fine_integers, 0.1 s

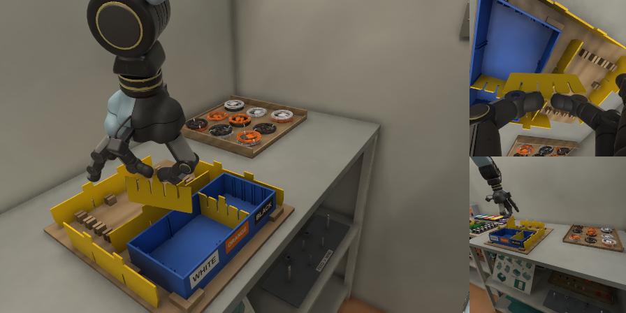R 640 216 1026, 21 -8 -97, 87 47 15, 8, tips 0 -17 158, 30 104 172, 0 14 160, -30 105 172. Base. Camera 180 476 1339, 62 -62 -49, -73 -68 -5
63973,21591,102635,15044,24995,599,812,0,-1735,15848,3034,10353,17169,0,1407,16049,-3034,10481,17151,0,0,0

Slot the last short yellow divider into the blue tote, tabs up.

61065,20980,102516,17095,23714,282,0,0,-238,14947,3034,10173,17316,0,-895,14549,-3034,10151,17305,0,0,0
